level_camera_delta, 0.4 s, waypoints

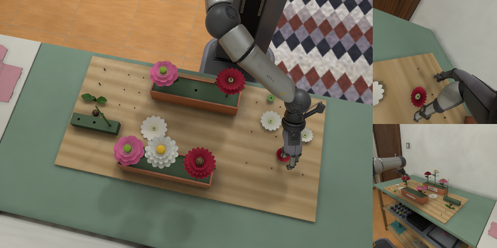R 305 1007 252, -1 100 1, 5 1 -100, 81, tips 12 -8 104, 20 86 105, 5 87 105, -9 34 56. Base. Camera 1859, -1 95 32, 100 1 0

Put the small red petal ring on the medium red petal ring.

R500503500500500500499t500500501i500500500m500500500r500500500 B500500500
